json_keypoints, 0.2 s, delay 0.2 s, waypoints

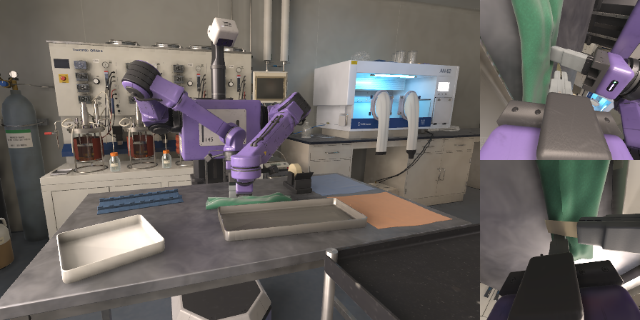R 331 -14 25, 15 -4 -99, 96 -24 15, 0. L 374 7 63, -81 21 -55, -53 14 84, 2. Base. Camera 1182 -243 330, -94 28 -20, 29 96 0
{"right": {"points": [313.8, -9.3, 143.5, 321.6, -11.5, 23.3, 340.8, -16.3, 26.3]}, "left": {"points": [471.1, -17.4, 128.4, 368.1, 8.9, 71.8, 379.5, 5.9, 53.7]}, "base": [0.0, 0.0, 0.000]}

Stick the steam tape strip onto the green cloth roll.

{"right": {"points": [314.6, -9.4, 141.4, 322.3, -11.7, 21.2, 341.5, -16.6, 24.2]}, "left": {"points": [471.3, -17.4, 123.7, 369.4, 8.5, 65.0, 380.4, 5.6, 48.2]}, "base": [0.3, 0.0, 0.000]}
